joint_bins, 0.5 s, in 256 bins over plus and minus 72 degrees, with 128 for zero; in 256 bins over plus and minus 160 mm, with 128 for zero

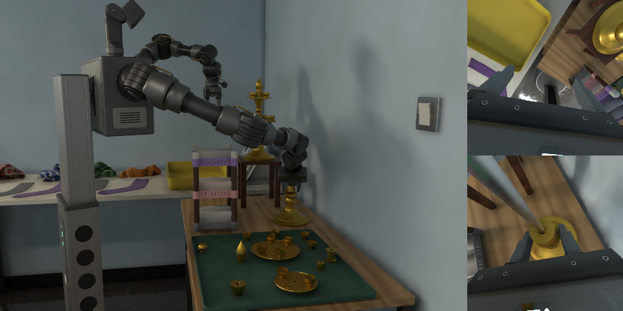R joints 59 38 -69 59 -49 7 45, 676 -281 138, 36 53 -77, 83 -56 0, 49. L joints 124 22 -125 84 -72 33 148, 587 243 438, 0 0 -100, 0 -100 0, 110. Torso joints 845. Base. Camera -354 -1553 545, 50 85 -16, 86 -51 0

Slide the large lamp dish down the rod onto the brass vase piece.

125 152 132 159 126 127 139 198 128 128 128 128 128 128 128 255 127 128 128 128
